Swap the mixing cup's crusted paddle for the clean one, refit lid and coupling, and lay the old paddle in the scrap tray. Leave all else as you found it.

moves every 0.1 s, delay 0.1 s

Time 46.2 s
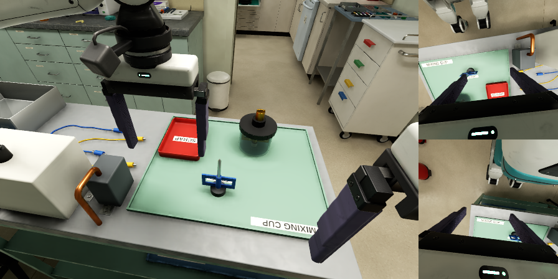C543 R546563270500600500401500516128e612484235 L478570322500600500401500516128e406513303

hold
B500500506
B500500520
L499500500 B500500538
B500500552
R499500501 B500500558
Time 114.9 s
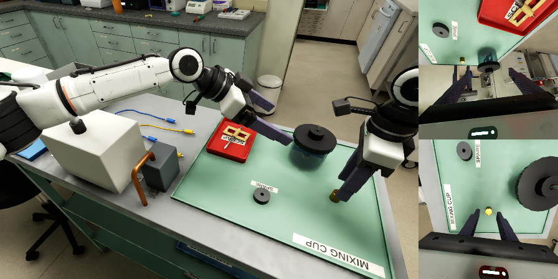C543 R576601319500600500552500586050e619518259 L542577351582557507491500600120e421545311

R501518501
R502522501
R501519500
R500513500
R500507500
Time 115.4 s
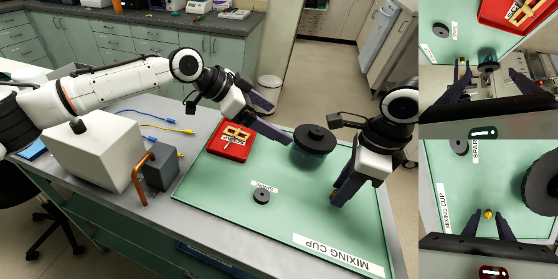C543 R577610319500600500552500586044e618522261 L542577351582557507491500600120e421545311

R500502500
hold
R500499500500500500460
R500500500500500500460
R500500500500500500460
hold
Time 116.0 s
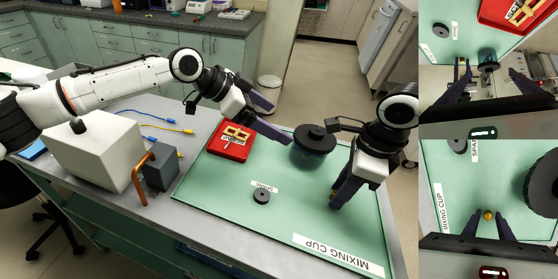C543 R577611320500600500552500586034e618522261 L542577351582557507491500600120e421545311

R500500500500500500477
hold
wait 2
R500493500
R500483500
R499469500e500485495
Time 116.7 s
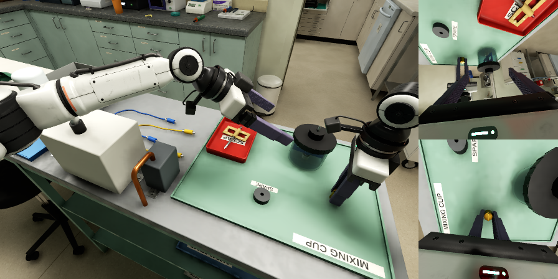C543 R577609320500600500552500586023e619521260 L542577351582557507491500600120e421545311

R500457500e500480493
R500449501e499480493
R499448504e496481496
R496454516e488483507
R493463530e479485519
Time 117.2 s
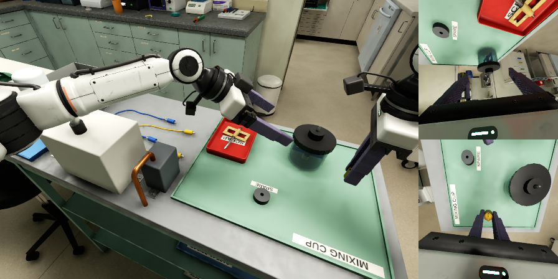C543 R576585321500600500552500586023e616511259 L542577351582557507491500600120e421545311

R491479542
R490492549
R490500550
R490502546
R492503535
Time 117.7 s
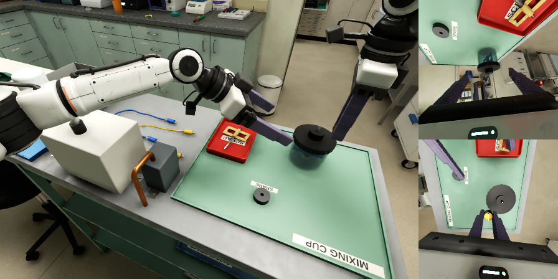C543 R571577345500600498552501586023e597511277 L542577351582557507491500600120e421545311

R496502522
R499501510
R500500503
R500500501501500500500
hold
